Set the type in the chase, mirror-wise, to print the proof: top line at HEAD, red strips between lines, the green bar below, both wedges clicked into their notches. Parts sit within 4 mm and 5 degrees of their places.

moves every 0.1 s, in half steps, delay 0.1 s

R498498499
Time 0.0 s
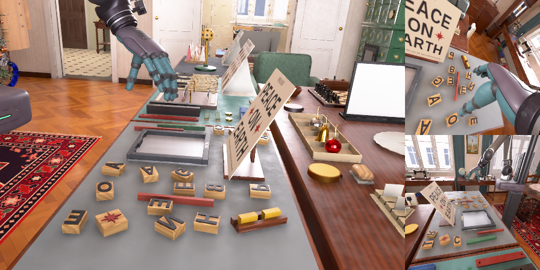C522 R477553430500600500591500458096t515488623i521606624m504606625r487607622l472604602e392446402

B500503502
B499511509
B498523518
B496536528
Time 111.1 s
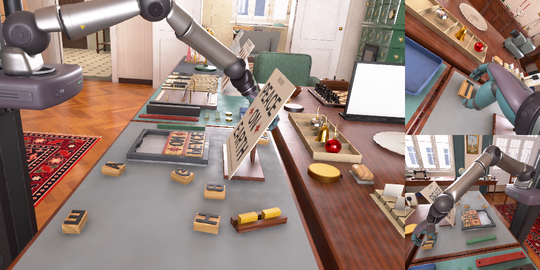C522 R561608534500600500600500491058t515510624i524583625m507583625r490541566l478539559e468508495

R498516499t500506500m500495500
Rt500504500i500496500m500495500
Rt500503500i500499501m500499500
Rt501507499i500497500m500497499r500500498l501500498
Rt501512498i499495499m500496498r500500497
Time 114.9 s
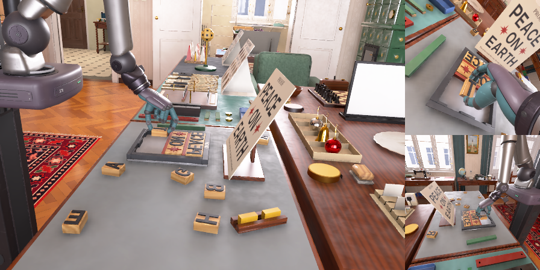C522 R473603502500600499600500495047t515516624i523577625m507577625r490542556l478541552e441465485

R487528499498500472500t500509499i500496499m499496499r500501500e564566512
R485518499499500471500t500503500i500499500m500499500
R488508503501500477500t500499500i500501500m500501500r500499500
Rt500497500i500503500m500503500r500499500
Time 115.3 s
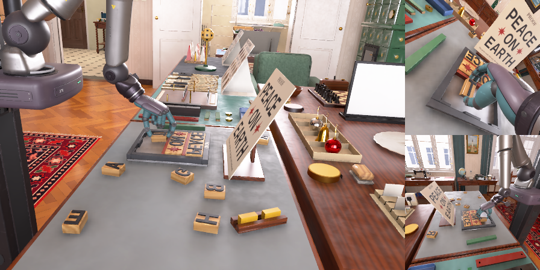C522 R472607502512599498599488495048t515515624i524578625m506578625r490543556l478541552e450473486

R496500499t500496500i500504500m500504500
hold
Rr500499502l500499503
Rr500499506
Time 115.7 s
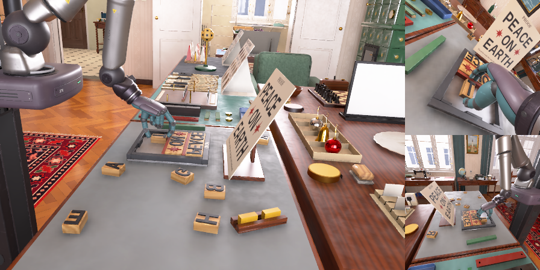C522 R472608503516599499599484495056t515511624i524582625m506582625r490542556l478541552e453476487

Rr500499505
R498488499l501498503
R500466498r500500502l501498503
R520446506496500501500t500499500i500502500m500502500r500500502l501499503
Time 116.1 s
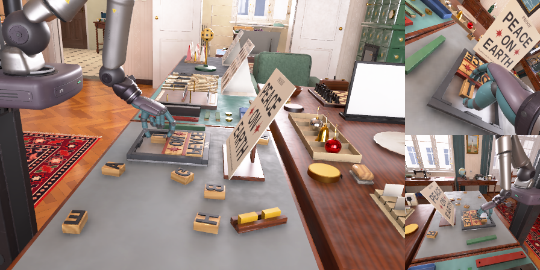C522 R472607502516599499599484495056t515511624i524582625m506582625r490540562l479539556e453476487

R554440520488500503500r500500502
R591448538481498505500r500500502l500500502
R620466550477498505500r500500502
R635482559475496506500
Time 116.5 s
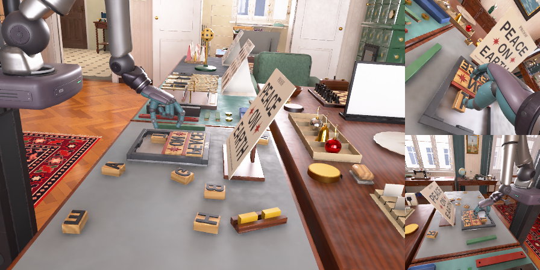C522 R481599505514599492599485496059t515510624i524584625m506584625r490540565l479538559e443467489

R642492562473496506500l500501501
R644496563473494506500e518538570
R644496563473496506500e529550563
R644496561473496506500e540560550
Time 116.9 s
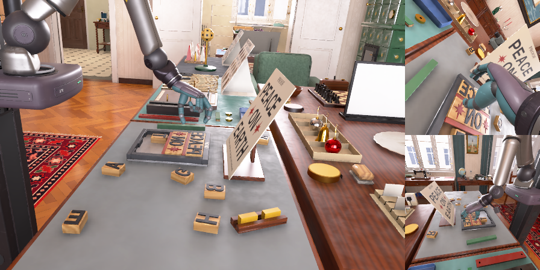C522 R504598514511597478599489500059t515510624i524584625m506584625r490540566l479539560e442468500

R643496559471496507500
R645498557470496505500
R646500552472500504500
R646500538477506505500
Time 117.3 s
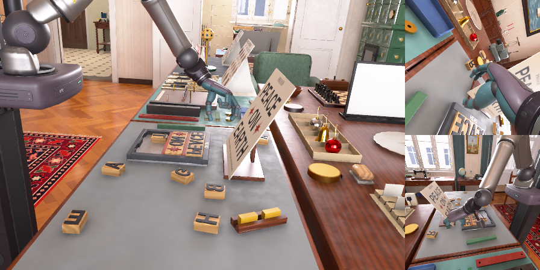C522 R527597524508592463600493503059t515510624i524584625m506584625r490540566l479539560e449479507

R647498521483516506500
R641500490492532508500
R626504450506550507500
R598514428514556505500
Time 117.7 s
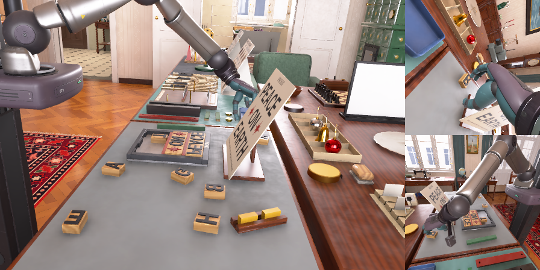C522 R550598527499589454600497493059t515510624i524584625m506584625r490540566l479539560e460497509

R562530438513544501500
R530536462508524500500
R509530486
R503514493
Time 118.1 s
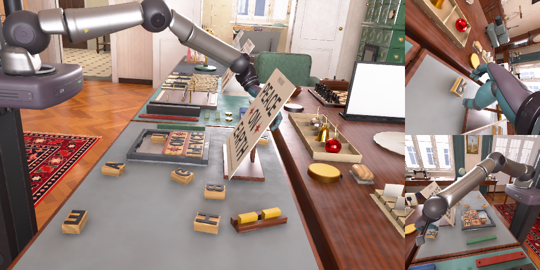C522 R560602518487591461596500471059t515510624i524584625m506584625r490540566l479539560e467516506

hold
hold
hold
R498512499
R498526499
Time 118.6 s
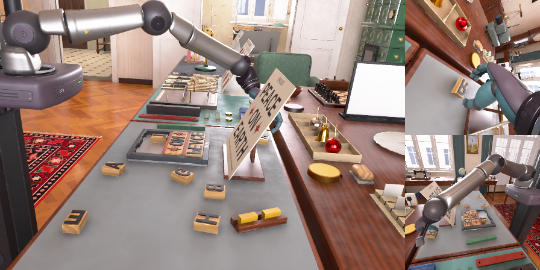C522 R560604518488591461595500470059t515510624i524584625m506584625r490540566l479539560e467518505

R498536499
R498538499t500505500i500495500m500495500
R498526499
R498516499t500505500i500495500m500495500
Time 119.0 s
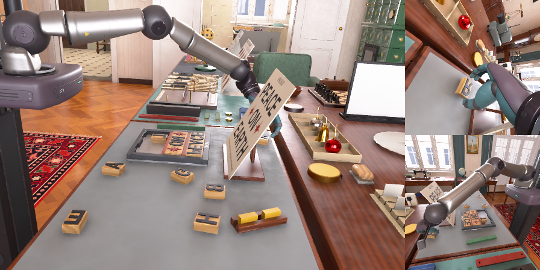C522 R560608518488591461595500470057t515511624i524583625m506583625r490540566l479539560e468522506

Rt500504500i500495500m500495500
Rt500504500
Rt500503500i500499500m500499500l500500499
Rt501508499i500498500m500498499r500500498l500500498
